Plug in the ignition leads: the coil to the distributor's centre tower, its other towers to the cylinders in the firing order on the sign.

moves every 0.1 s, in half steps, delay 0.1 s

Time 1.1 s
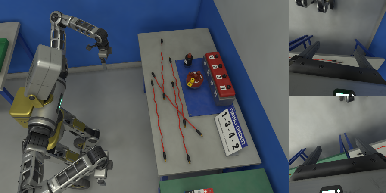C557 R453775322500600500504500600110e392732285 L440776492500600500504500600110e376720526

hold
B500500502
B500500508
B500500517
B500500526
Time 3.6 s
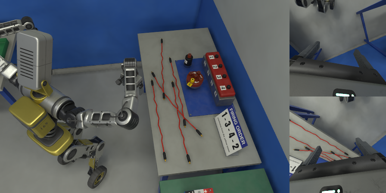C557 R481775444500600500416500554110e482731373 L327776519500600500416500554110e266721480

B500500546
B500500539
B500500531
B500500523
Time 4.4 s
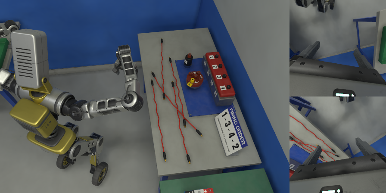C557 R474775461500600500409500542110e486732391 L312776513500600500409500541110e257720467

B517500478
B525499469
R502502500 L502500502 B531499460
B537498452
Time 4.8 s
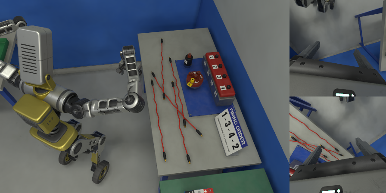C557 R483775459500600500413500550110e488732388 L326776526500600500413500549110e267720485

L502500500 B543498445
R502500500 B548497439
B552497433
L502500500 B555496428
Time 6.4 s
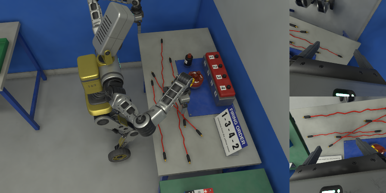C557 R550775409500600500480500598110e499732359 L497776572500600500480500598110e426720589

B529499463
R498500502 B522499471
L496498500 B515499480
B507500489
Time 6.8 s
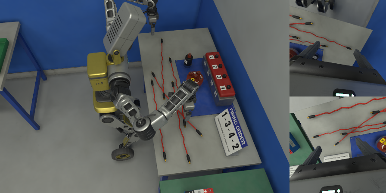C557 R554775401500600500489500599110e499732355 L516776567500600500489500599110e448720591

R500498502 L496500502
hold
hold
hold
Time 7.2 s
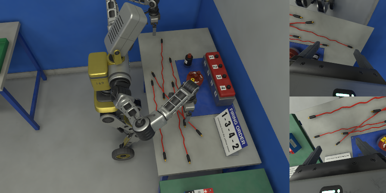C557 R554775401500600500490500599110e499732355 L516776567500600500489500599110e448720591

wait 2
L502504502500504498500
L504510506502510498500
L506516508502514496500
L508520510502518494500e498512506
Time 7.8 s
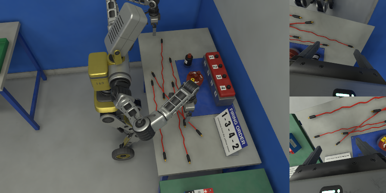C557 R554775401500600500490500599110e499732355 L517777568501600501494499600110e448722593

L512526514504524492500e498514506
L516532516504528492500e500520510
L522540518504532490500e500530516
L526548519506536486500e500538518
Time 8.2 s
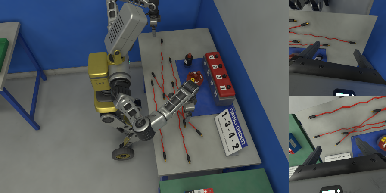C557 R554775401500600500490500599110e499732355 L520784571508600502513497599110e448727595

L532554519508538482500
L538560515508540480500
L544564511508542480500
L546566503510544478500e510560518
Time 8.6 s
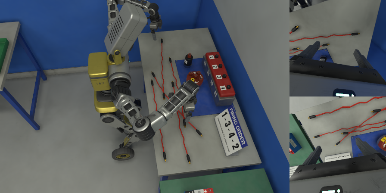C557 R554775401500600500490500599110e499732355 L528796575522598503541488591110e449738599

L548568493511548474500e510570516
L554568479513554472500e514572514
L557564465513558470500e520572510
L559558449515558466500e520574506
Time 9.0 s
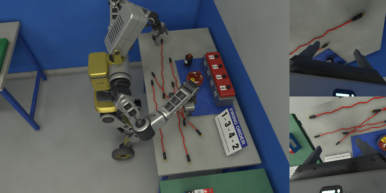C557 R554775401500600500490500599110e499732355 L539811572541591499568471567110e452754602

L565544431515558458500e522576504
L570524411513556452500e528576497
L580492392507554442500e534570493
L581456372495550434500e542566487
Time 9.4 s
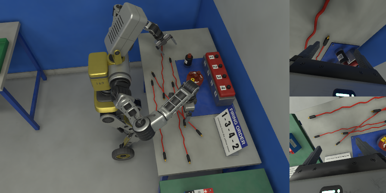C557 R554775401500600500490500599110e499732355 L554819555565574484575441530110e458770602

L575416352482548426500e550562483
L557384337474548425500e558556479
L524366327468554429500e565548475
L486360322469562433500e571538470
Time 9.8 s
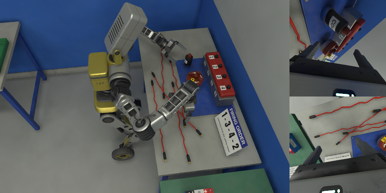C557 R554775401500600500490500599110e499732355 L568799522581528449542411518110e471783597

L446368323473570435500
L406386330481578438500e579520462
L373412343489584444500e581508462
L345444361499588450500e581500458
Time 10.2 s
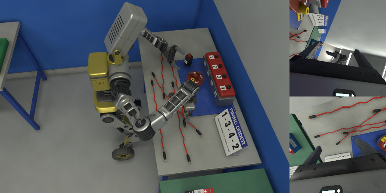C557 R554775401500600500490500599110e499732355 L553773484544484412507402521110e488788589

L332478386509590452500e579492454
L326514414519588454500e577484450
L333546444529586453500e573476450
L349574473539582455500e569470451
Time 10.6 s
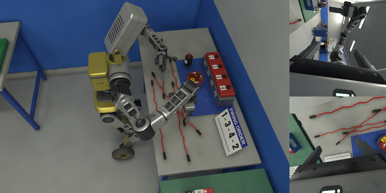C557 R554775401500600500490500599110e499732355 L516772461474489404482403515110e505785579

L374594501547576455500e565464447
L402606524553570455500e559460449
L435610543557562453500e555452445
L465608557559554451500e547456447
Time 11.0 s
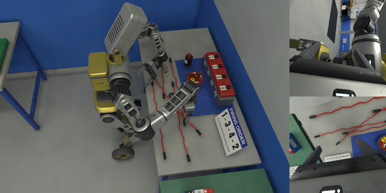C557 R554775401500600500490500599110e499732355 L491792463432536436454411499110e517777567

L493600566559546451500e541452447
L517586570557538451500e535450449
L535570569555532451500e529454451
L549552567551528453500e523460456
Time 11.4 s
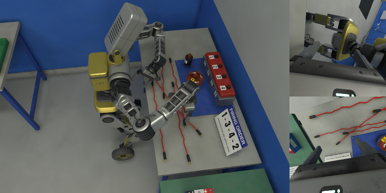C557 R554775401500600500490500599110e499732355 L491813477440579484422438487110e525767556

L555538561545524455500e517464462
Re500500500 L557524553541518457500e515464462
L557514547535514461500e513468466
L553504539531512465500e509474474
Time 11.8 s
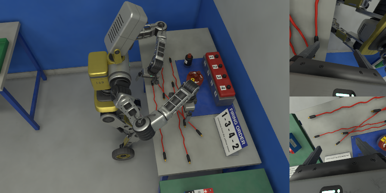C557 R554776401500600500490500599110e499732355 L503821490470593521405473485110e528760548

L547496531525510469500
L536496523519508476500
L528496517516504482500
L518496512510502488500
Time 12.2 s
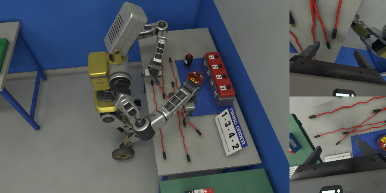C557 R554775401500600500490500599110e499731355 L512820496492592539401496489110e529754544

L510498506504502494500
hold
hold
R496506492500506498460 L498502498500500500460
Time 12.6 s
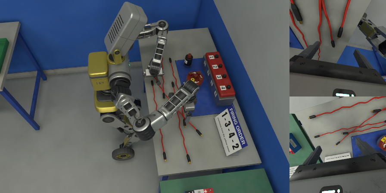C557 R554775401500600500490500599110e499731355 L514820497496591542400500490110e529754543

R490512484498512496460 L498502498500500500460e500494496
R488520478496522494460 L498504500500500502460e498486492
R485526474494530494460 L500504500500500500460e500488496
R485532472494534492462e482536480 L500506500500500500472e502494496
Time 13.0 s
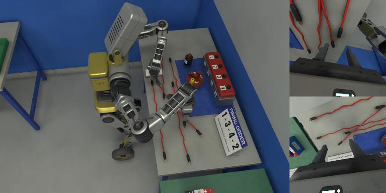C557 R552779397503600498502502600049e495736352 L514821497496591542400500490040e529752542

R485534472492534492500 L500508500
R483540468492534492500 L500508500
R481542468494536492500 L500506500
R479546466494536492500 L500506500
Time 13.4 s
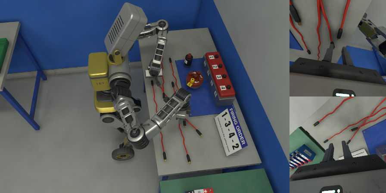C557 R548786391508599491528507596027e490745348 L514822497496591542400500490027e529752542

R479548464492534492500 L500508498
R479550464492534492500 L500508500
R477550464494534492500 L500508500
R477552464494534490500 L500508500
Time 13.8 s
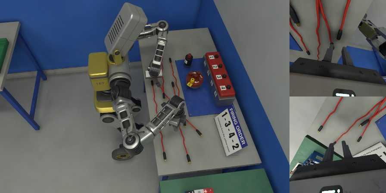C557 R543797383510598483553509584027e483755345 L514824497496591542400500490027e529753542

R477552464492534490500 L498508500
R477550462492534492500e466530495 L498508500
R477550462494536492500e466522495 L500508500
R477550464494536492500e466516497 L500510500
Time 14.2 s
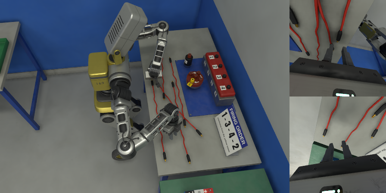C557 R538808375512596475574509567027e475763343 L514825497496591542400500490027e530754541

R479548466492534492500e470514497 L500510500
R481544468492534492500e474508497 L500506500
R479544470494534492500e482502500 L500508500
R481540472494534492500 L500508500
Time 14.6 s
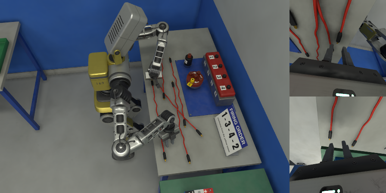C557 R534819367510594467589506544027e470765343 L514827497496591542400500490027e530755541

R483536474492534490500 L500508500
R483532476492534492500 L500506500
R486530478494530492500 L500506500
R488526482496522494500 L500508500
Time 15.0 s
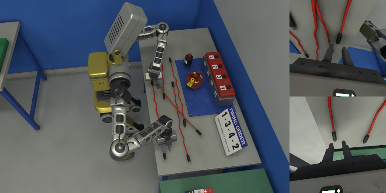C557 R530827362506591460598502520027e468764343 L514829497496591542400500490027e530756541

R490520486498514496500 L500508500
R494510492
hold
R500500500500500500500
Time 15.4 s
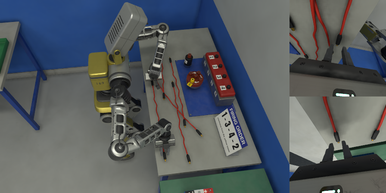C557 R528830359505591458599500511027e467765343 L514830497496591542400500490027e530757541

hold
R500502502 L500502500
R502512500 L500514498
R502524500 L500528498500498502500
R502534500500500502500e522486498 L500534500
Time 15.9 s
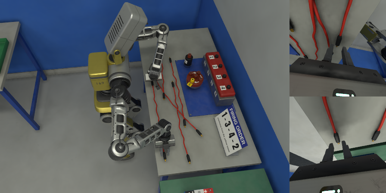C557 R529833359505591458599500511027e468764343 L514833497495591542401499490027e530759540

R502536500e524486499 L500536500
R500528500e518492500 L500530500
R500518500 L500520498
R500510500 L500510500
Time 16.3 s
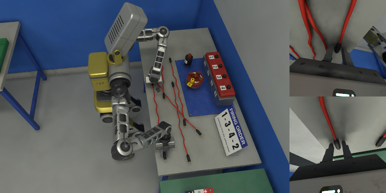C557 R529839359504591458599501511026e473762343 L514839497495590542401499489027e530762539

hold
L500506500500500500500
R500504500500500500473 L500506500500500500473
hold
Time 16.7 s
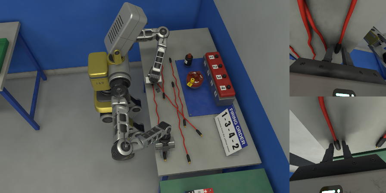C557 R529839359505590458599500511022e472762343 L514839497496590542401500489014e530762539

hold
hold
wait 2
R504490502 L502492502
R508474506504502502500 L506476506496500500500
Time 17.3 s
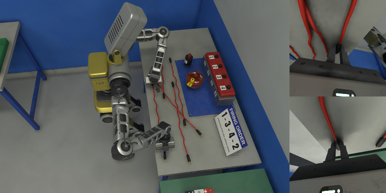C557 R529838360504590458599500511014e472762343 L514839497495591542401500489014e530762539

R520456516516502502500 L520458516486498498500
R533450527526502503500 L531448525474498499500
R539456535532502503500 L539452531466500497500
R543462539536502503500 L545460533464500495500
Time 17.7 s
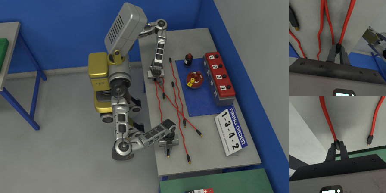C557 R535829365502596474600501509014e473762343 L520829501496597526401499489014e525755556

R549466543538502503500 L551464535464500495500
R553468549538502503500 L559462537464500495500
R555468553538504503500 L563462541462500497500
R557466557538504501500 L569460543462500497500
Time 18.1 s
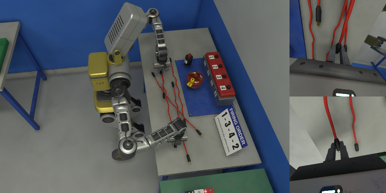C557 R546821375499600502600501507014e482759344 L532820510500600498401499489014e511754579

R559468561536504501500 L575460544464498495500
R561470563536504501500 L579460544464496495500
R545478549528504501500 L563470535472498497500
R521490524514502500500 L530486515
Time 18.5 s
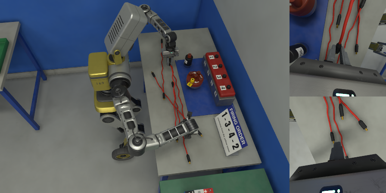C557 R559815388498596527600501504000e492757347 L548812519503596472401499487014e500756589

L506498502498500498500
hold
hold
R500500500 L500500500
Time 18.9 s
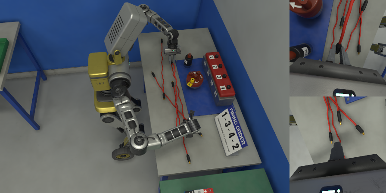C557 R559815388499596529600500504000e492757347 L549812519504596471401500487014e499756589

R500500500500500500530
R498502502496500500500 L502504502504502500500
R496506506488502500500 L506510508512502500500
R492514510478504500500 L508520512522504502500
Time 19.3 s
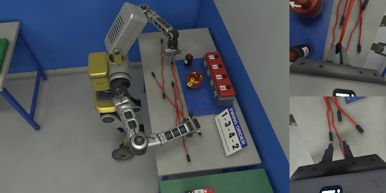C557 R559815389499597525600500504030e493757347 L550813520503597475401500488014e501756588

R488520510470504501500 L508528514530506501500
R484526512464504501500 L510534516534508501500
R484528516464506501500 L512538518536508501500
R484528518464506501500 L512542518538510501500
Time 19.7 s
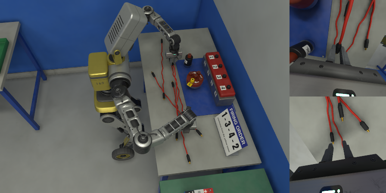C557 R556821392499600500600501500030e498756350 L552820523501600500400501494014e509755581

R482530518462506501500 L512542518538510501500
R482530518464506501500 L510540516536508501500
R484526516464506501500 L510536516536508501500
R488520514468504499500 L510530514532508501500
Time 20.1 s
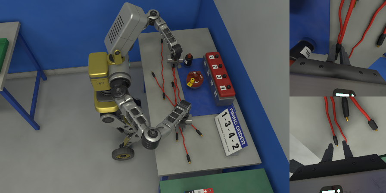C557 R552827396498596473600501495030e510756356 L554829527501596528400501501014e518756571

R490514510474504499500e545494535 L508522512526506501500
R492510508482502500500 L506516508518504500500
R494508508488502500500 L504512506512502500500
R496506504 L502508504
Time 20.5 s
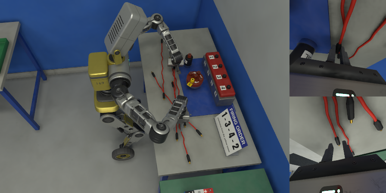C557 R550829398497591458600500493030e518755362 L556833529502591542400500504014e521758565

hold
hold
hold
R498514490500498502500
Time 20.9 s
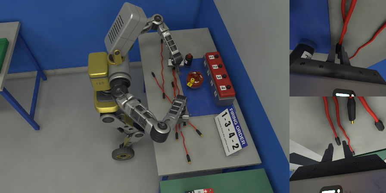C557 R550830398497591458600500493030e518755362 L556833529502591542400500504014e522758564

R498526478502496502500
R497534474502496500500
R497534476502496500500
R500528482
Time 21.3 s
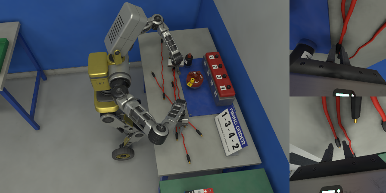C557 R550836393498591459600501496030e515758360 L556833529502591542400500504014e522758564

R500520488
R500510494
hold
hold
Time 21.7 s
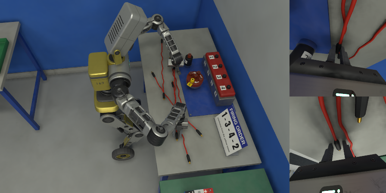C557 R550839391498591459600501496030e514759359 L556833529502591542400500504014e522758564

R500500500500500500470
hold
hold
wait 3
R500484502 L500490500
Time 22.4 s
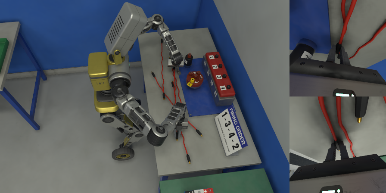C557 R550839391498591459600501496014e514759359 L556833529502591542400500504014e522758564

R502466502502500500500 L502480502
R508440506510500500500 L504462506492496500500
R514424512518500500500 L508450510482494500500
R518428518526500499500 L512450514472492501500
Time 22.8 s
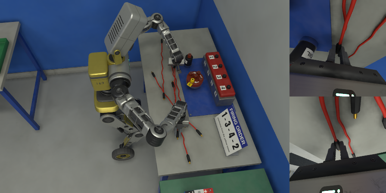C557 R551829392498593464600501496014e510755356 L557827530501592538400500502014e519754568

R522444520532500499500 L516456516466492501500
R526456521536502499500 L520460516464494499500
R529462525538502497500 L524460515462496499500
R531466529538500497500 L528460517462496499500
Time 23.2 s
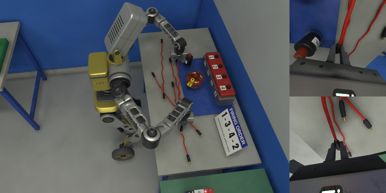C557 R556817397498599488600501495014e505754353 L560818533500599514400500497014e511753579

R533468533538500497500 L532460517462496499500
R535472535536502499500 L538460519464496497500e478500520
R537474535536502499500 L542460519464496497500e486498512
R539476539538502497500e506498504 L546460517462494497500
